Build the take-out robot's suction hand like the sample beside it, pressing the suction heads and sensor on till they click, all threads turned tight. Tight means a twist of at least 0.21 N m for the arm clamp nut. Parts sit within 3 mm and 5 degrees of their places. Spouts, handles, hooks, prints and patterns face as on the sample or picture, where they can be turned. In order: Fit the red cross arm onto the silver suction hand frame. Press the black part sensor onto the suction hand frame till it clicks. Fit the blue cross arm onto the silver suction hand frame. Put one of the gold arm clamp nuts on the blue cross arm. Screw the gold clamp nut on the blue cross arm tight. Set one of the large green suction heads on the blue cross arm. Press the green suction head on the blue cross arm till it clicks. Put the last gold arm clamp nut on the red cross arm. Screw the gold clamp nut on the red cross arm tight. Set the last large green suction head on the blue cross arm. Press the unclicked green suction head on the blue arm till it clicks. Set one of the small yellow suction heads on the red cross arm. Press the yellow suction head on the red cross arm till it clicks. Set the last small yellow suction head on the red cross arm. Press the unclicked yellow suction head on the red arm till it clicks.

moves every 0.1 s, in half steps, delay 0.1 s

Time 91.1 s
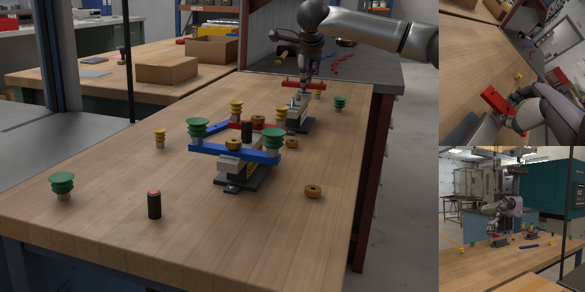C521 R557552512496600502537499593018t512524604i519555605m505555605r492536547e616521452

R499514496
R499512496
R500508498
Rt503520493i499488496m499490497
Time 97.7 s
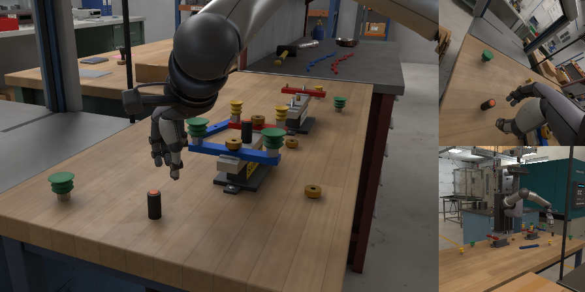C521 R483555383500600500456500590035t513515604i520563606m505563606r492534555e538483416

R467546508
R474554504
R484552503
R494544501
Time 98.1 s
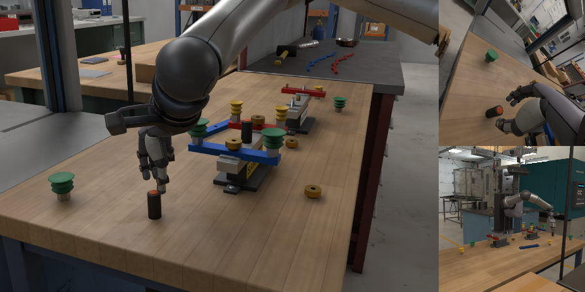C521 R478563384500600500456500590035t513515604i520563606m505563606r492534555e535488414

R500534498
hold
R502510498
hold
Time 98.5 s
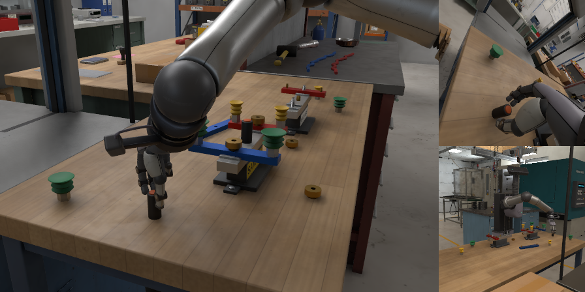C521 R478567384500600500456500590035t513515604i520563606m505563606r492534555e534490414

hold
hold
Rt500504500i500495500m500495500
R500498498t500512500i500487500m500487500
Ri500487500
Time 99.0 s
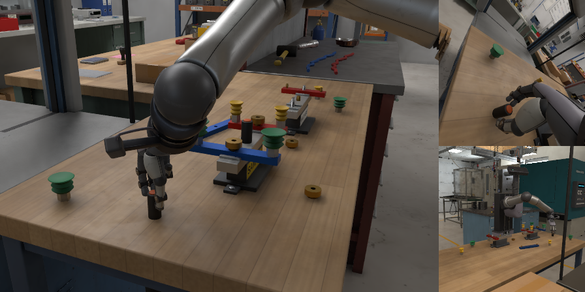C521 R478567384500600500456500590027t513519604i520559606m505559606r492534555e534490414

Rt500511500i500493499
Rt500503500i500495499m500495499
Rt501507498i499494498m500496498r500500499
Rt502516494i498490497m500491496r500500497
